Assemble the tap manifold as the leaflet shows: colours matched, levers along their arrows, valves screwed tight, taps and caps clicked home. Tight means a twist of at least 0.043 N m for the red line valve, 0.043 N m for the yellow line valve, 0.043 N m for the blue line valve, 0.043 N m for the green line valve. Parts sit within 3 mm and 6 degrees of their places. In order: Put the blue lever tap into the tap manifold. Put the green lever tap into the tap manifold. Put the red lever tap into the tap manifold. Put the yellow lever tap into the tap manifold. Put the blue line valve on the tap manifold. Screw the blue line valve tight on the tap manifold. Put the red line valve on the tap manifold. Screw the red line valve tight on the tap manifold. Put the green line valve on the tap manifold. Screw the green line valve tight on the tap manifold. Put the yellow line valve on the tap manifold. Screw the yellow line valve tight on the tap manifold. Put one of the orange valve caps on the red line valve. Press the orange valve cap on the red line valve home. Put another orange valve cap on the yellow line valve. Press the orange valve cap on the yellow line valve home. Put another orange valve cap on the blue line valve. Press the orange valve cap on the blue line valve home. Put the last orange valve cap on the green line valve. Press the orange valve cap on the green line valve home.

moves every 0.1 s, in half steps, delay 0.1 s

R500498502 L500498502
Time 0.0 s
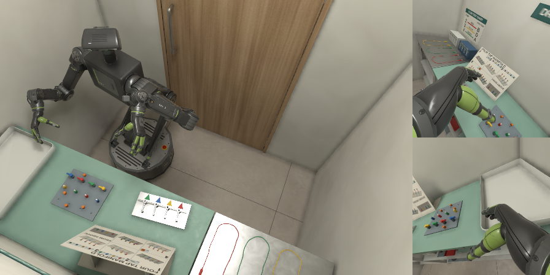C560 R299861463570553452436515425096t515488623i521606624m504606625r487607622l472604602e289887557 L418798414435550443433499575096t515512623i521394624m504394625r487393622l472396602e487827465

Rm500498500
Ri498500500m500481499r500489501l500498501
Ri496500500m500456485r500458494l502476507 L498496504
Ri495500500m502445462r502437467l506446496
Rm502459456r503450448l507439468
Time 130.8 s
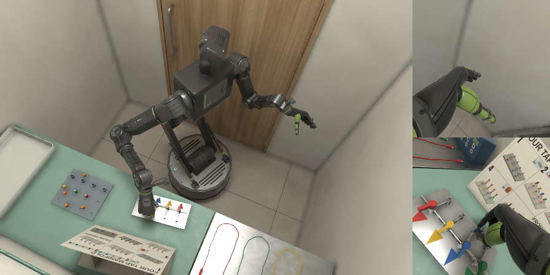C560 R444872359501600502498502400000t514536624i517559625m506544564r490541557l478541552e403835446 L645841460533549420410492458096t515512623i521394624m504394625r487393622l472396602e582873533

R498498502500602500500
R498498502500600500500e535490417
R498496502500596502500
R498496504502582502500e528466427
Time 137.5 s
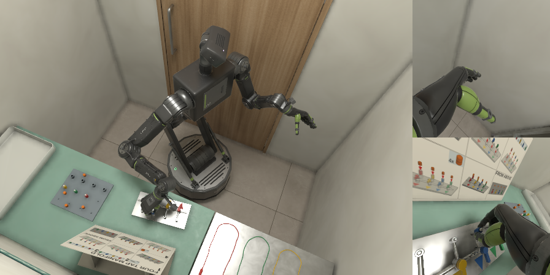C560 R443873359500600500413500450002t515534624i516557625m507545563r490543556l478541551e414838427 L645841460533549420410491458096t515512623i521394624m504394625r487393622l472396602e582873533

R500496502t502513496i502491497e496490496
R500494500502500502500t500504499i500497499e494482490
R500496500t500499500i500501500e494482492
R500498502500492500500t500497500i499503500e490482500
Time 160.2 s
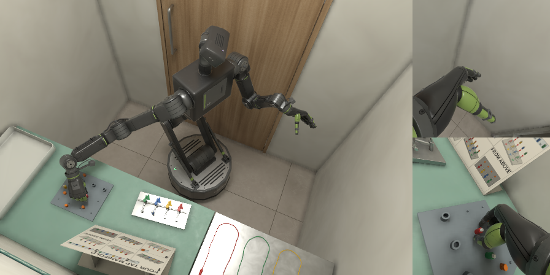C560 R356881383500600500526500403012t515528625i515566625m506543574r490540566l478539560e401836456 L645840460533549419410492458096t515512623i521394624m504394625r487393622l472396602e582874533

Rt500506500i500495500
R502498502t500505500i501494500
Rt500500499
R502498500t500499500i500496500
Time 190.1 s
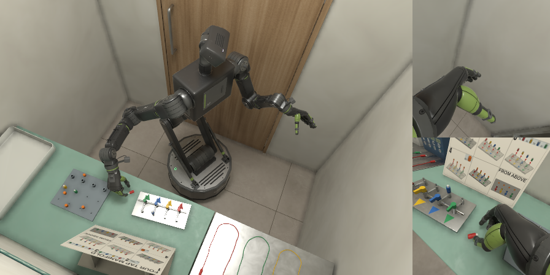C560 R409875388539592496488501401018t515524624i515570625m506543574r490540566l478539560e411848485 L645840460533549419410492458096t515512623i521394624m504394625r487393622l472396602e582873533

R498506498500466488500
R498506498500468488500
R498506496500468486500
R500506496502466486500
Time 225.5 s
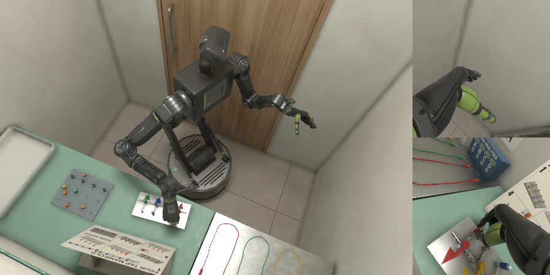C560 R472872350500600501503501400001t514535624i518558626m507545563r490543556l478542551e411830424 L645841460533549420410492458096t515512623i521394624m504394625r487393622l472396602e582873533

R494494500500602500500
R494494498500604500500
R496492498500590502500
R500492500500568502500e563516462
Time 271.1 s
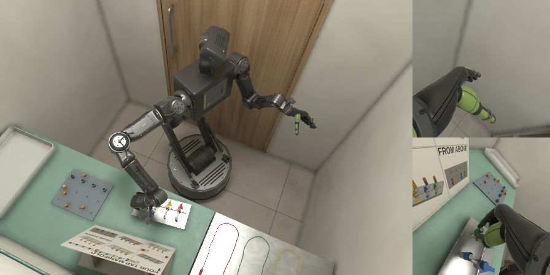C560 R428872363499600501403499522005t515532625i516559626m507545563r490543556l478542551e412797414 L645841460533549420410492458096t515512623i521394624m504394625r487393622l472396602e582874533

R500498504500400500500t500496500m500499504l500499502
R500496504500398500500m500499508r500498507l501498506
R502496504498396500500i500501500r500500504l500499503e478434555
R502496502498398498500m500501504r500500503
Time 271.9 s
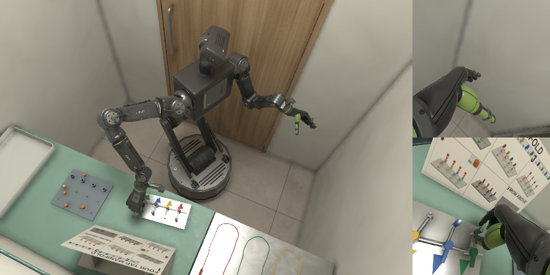C560 R428872362499600501466500406014t516527624i515567626m507543572r490541564l479539558e405772432 L645841460533549420410492458096t515512623i521394624m504394625r487393622l472396602e582873533

R500496500500396498500
R500496498498396498500
R502496498498398498500e525500459
R502498500500400498500
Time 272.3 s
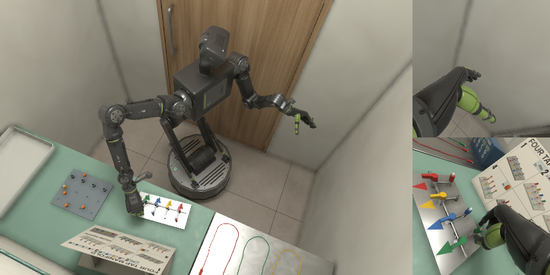C560 R428871362499600500541500409014t516527624i515567626m507543574r490541566l479539559e411765430 L645841460533549420410492458096t515512623i521394624m504394625r487393622l472396602e582873533

R500498502502404500500
R500498502500412500500
R500498504500444500500
R502498504500476498500
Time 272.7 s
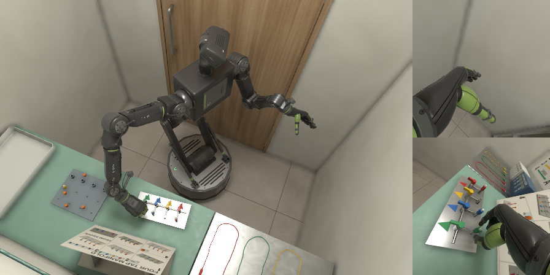C560 R428871362499600499591501459014t516527624i515567626m507543574r490541566l479539559e413770421 L645841460533549420410492458096t515512623i521394624m504394625r487393622l472396602e582874533

R502496502500492498500
R502496502
hold
R500498502500500500500
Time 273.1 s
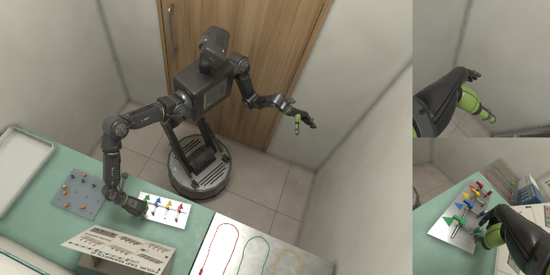C560 R428871362500600500595500470014t516527624i515567626m507543574r490541566l479539559e413772420 L645841460533549420410491458096t515512623i521394624m504394625r487393622l472396602e582874533

hold
hold
Rt499505500i500494500
R502496502
R502496504t500505500i500494500
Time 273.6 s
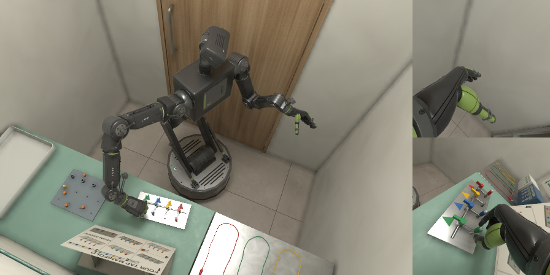C560 R428871362500600500595500470010t515529625i515564626m507543574r490541566l479539559e413773420 L645841460533549420410492458096t515512623i521394624m504394625r487393622l472396602e582874533

Rt500505500i500493500
Rt500505500i501494500
Rt500505500i501495500
Rt500506498i501492497m500500499
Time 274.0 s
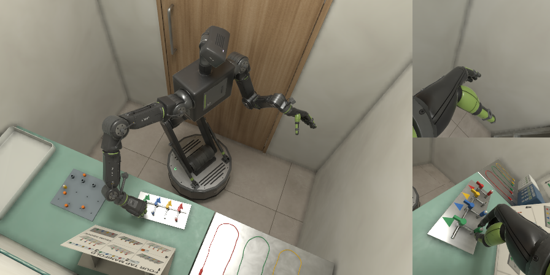C560 R428871362500600500595500470003t515533625i516559627m507543574r490541566l479539559e413772420 L645841460533549420410492458096t515512623i521394624m504394625r487393622l472396602e582874533

Rt501512496i502486495m500500497r500500497l500501498
R500498502500506500500t502517493i503481492l501500497
R500498502500540500500m500500497r500500497l501501497
R500498502500578500500t502518494i504481493m500500497r500500497l501501497
R500496502500596500500t502516495i503484494m500500497r500500497
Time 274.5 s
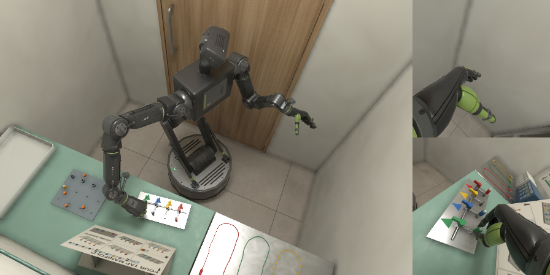C560 R428871362500600500594500465001t515534624i516557626m507543572r490541563l479539557e413771421 L645841460533549420410492458096t515512623i521394624m504394625r487393622l472396602e582874533

R500496504500600502500t502517494i502483493m500500497r500500497l500500498
R500498504500598502500t504519494i500482493m500500497r500500497l500500498
R498498504500598502500m500500497l500500498
R500498504500600500500t505518494i503482493m500500497r500501497l500501498e461534539
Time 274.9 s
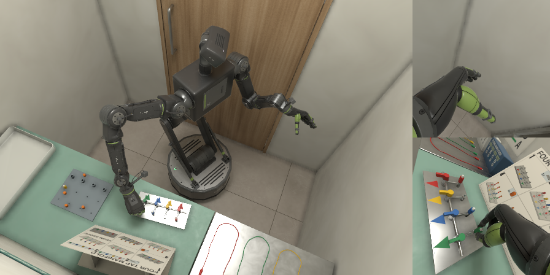C560 R428872362499600500541500409001t513534624i516557626m507544568r490541559l479540554e411765430 L645841460533549420410491458096t515512623i521394624m504394625r487393622l472396602e582874533

R500498504500598500500
R500498502500596502500m500501498
R502498502500600502500m500501498r499501499l500501499
R504498502500600502500
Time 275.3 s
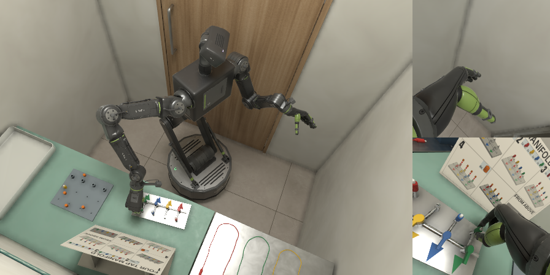C560 R428872362500600501469501405001t515535624i516557626m507544565r490542557l479541552e404773434 L645841460533549420410492458096t515512623i521394624m504394625r487393622l472396602e582874533

R502498500500598502500
R502498500500598502500
R502498500500598502500
R502498500500598502500
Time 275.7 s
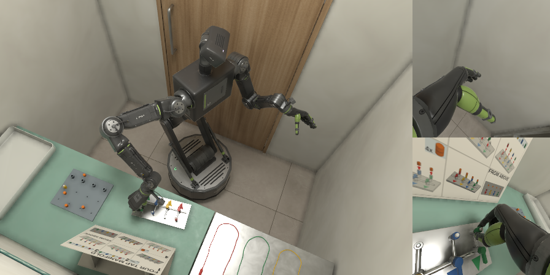C560 R428872363500600501413500451002t515534624i516557626m507545563r490542556l478542551e406784424 L645841460533549420410492458096t515512623i521394624m504394625r487393622l472396602e582874533

R502498500500598502500
R502498500500596502500
R502498500500586500500
R502498500500554500500
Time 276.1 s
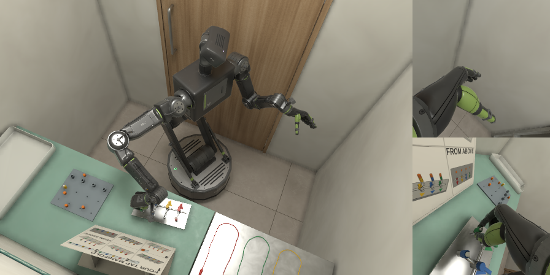C560 R429872363499600502402499521002t515534624i516557626m507545563r490542556l478542551e412797414 L645841460533549420410492458096t515512623i521394624m504394625r487393622l472396602e582874533

R500498500500526500500
hold
Rt502513496i502487495r500501499
Rt502511497i502488496
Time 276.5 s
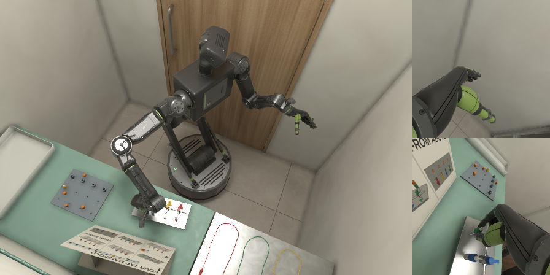C560 R429872363500600502411499546002t515535624i516557626m507545563r490542556l478542551e414801411 L645841460533549419410491458096t515512623i521394624m504394625r487393622l472396602e582874533

Rt503509498i502490497
Rt503511497i502488496
Rt503513496i502486495
Rt502511497i502489496
R500496500t501503499i501496499
R500492500498500502500t500499500i500501500
Rt500497500i499503500
R498496500498494500500t500495500i499505500
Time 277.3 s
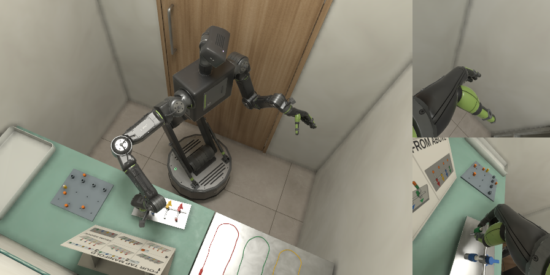C560 R429872363499600502411499546004t515533625i516560626m507545563r490543556l478542551e415801411 L645841460533549420410492458096t515512623i521394624m504394625r487393622l472396602e582874533

R500498502500458500500t500491500i499510499m500500502r500498504l500499504
R500498502500420500500t500495500i499507499m500499507r500499504l500499503
R500496504500404500500i500503499m500499505r500498507l501498505
R500496504500400500500l500500503
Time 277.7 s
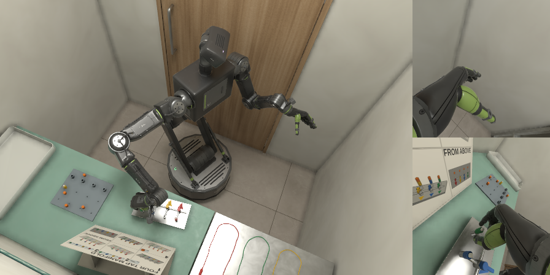C560 R429872362499600501402499517015t515526625i515568626m507544566r490541559l478541553e412797414 L645841460533549420410492458096t515512623i521394624m504394625r487393622l472396602e582874533

R500498504500400498500t500501500m500499504r500500504l500500503
R500498502500400498500r500500502l500500503e476436553
R500498502500400498500r500500502l500500502
R502496502498400498500i500499500m499500502
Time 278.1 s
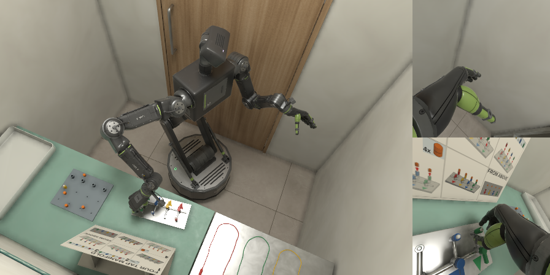C560 R428872362499600501422500438013t515527625i515568625m507542572r490541564l478540558e406783424 L645841460533549420410492458096t515512623i521394624m504394625r487393622l472396602e582873533

R500496502498402500500m499501502r500500501l501499501
R500496502500400500500l501499501
R500498502500400498500
R500496500500400498500
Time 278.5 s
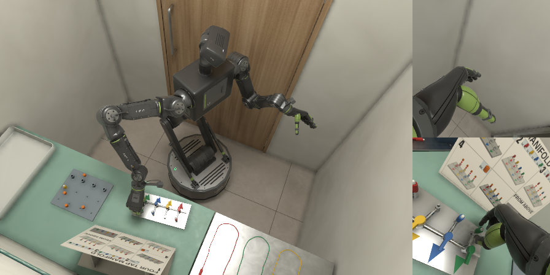C560 R429872363498600501485501401013t515527625i515567625m506543574r490541566l479539559e405772434 L645841460533549419410492458096t515512623i521394624m504394625r487393622l472396602e582873533

R498496498498402498500
R500496496498402498500
R500496498500406498500
R500498502500416498500e513522462
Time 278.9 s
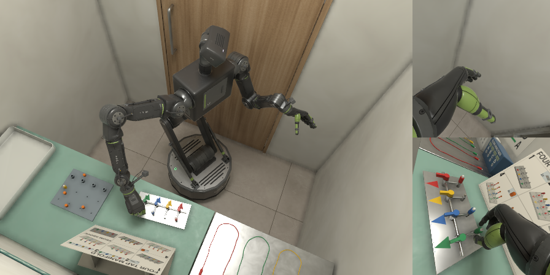C560 R429871362499600500556500417013t515527625i515567625m506543574r490541566l479539559e411764429 L645841460533549420410492458096t515512623i521394624m504394625r487393622l472396602e582873533

R500498502500444498500
R500498502500476500500
R500496502500492500500
R502496502
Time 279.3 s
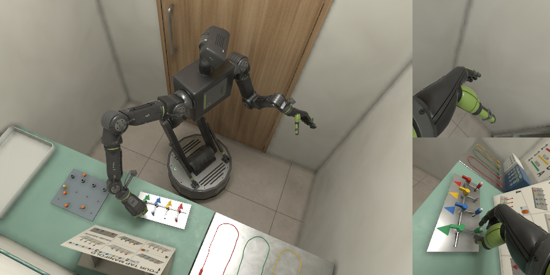C560 R428871362499600500581501441013t515527625i515567625m506543574r490541566l479539559e414767423 L645841460533549420410492458096t515512623i521394624m504394625r487393622l472396602e582873533

hold
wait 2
Rt500506500i500496500
hold
Rt500506500i500495500
